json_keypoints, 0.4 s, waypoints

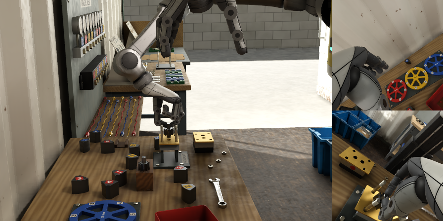R 550 -231 960, -4 2 -100, -100 5 4, 0, tips 18 40 122, 19 62 124, 7 49 68, -11 47 60. L 499 343 1265, 0 0 -100, -100 0 0, 104, tips 9 10 133, 25 -112 135, 6 -113 135, -11 -113 131. Base. Camera 571 1071 1349, -1 -97 -25, -100 2 -2
{"right": {"points": [554.6, -233.8, 1079.7, 560.1, -232.0, 959.4, 540.2, -231.0, 960.1], "thumb": [18.0, 40.4, 121.9], "index": [19.4, 62.0, 123.6], "middle": [7.0, 48.7, 67.6], "ring": [-10.7, 46.7, 60.5]}, "left": {"points": [499.5, 342.9, 1385.4, 437.4, 342.8, 1265.5, 561.1, 343.0, 1265.2], "thumb": [8.8, 9.9, 133.1], "index": [24.9, -112.5, 134.8], "middle": [6.5, -112.6, 135.3], "ring": [-11.4, -113.1, 131.3]}, "base": [0.0, 0.0, 0.000]}

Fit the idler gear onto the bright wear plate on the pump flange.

{"right": {"points": [554.0, -233.2, 1071.9, 559.7, -231.4, 951.6, 539.7, -230.5, 952.3], "thumb": [18.9, 53.0, 117.2], "index": [21.5, 49.5, 117.0], "middle": [7.1, 47.9, 67.7], "ring": [-10.7, 46.8, 60.5]}, "left": {"points": [499.5, 342.7, 1385.3, 437.5, 342.8, 1265.4, 561.2, 343.0, 1265.2]}, "base": [0.0, 0.1, 0.000]}
